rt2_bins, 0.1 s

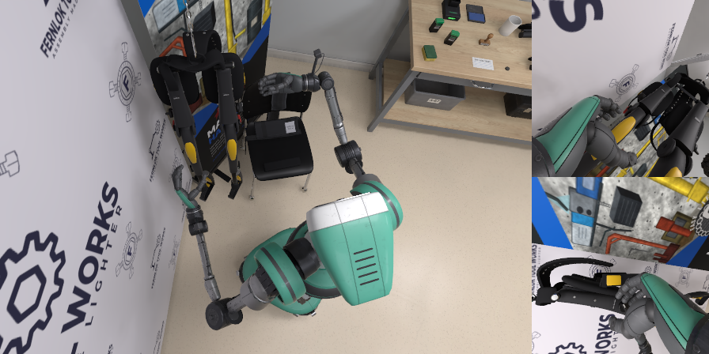R 560 -96 1455, -9 97 24, 87 19 -45, 34, tips 15 22 124, 21 71 125, 4 71 125, -13 72 121, -27 74 109. L 497 261 1237, 53 -78 34, -70 -63 -34, 78, tips 15 0 124, 21 -93 125, 4 -93 125, -13 -94 121, -27 -92 108. Base. Camera 14 341 2409, 26 -25 -93, -54 -84 7

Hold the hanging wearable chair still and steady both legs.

1 128 128 128 128 128 128 162 128 128 128 128 128 128 128 128 128 128 128 128 128 128 128 128 128 128 128 128 128 48 128 128 128 128 128 128 128 128 128 128 128 128 128 128 128 128 128 128
